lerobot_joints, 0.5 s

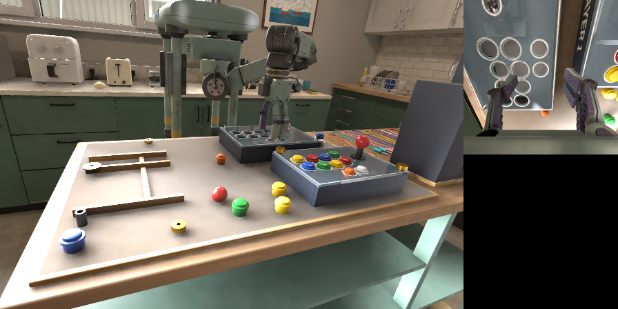R joints -70 112 75 118 64 92 -140, 618 40 101, 0 0 -100, 100 -3 0, 83. Torso joints 607. Base. Camera 1236 -357 305, -85 38 -38, 38 92 8
{"j1.pos": -70.5, "j2.pos": 111.8, "j3.pos": 74.7, "j4.pos": 118.4, "j5.pos": 63.7, "j6.pos": 92.3, "j7.pos": -139.7, "grip.pos": 69, "t1.pos": 606.8, "forward.pos": 0.0, "left.pos": 0.0, "turn_left.pos": 0.0}

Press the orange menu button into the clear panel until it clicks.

{"j1.pos": -51.5, "j2.pos": 111.2, "j3.pos": 77.5, "j4.pos": 116.6, "j5.pos": 65.2, "j6.pos": 90.9, "j7.pos": -153.9, "grip.pos": 69, "t1.pos": 606.0, "forward.pos": -0.2, "left.pos": 0.0, "turn_left.pos": 0.0}
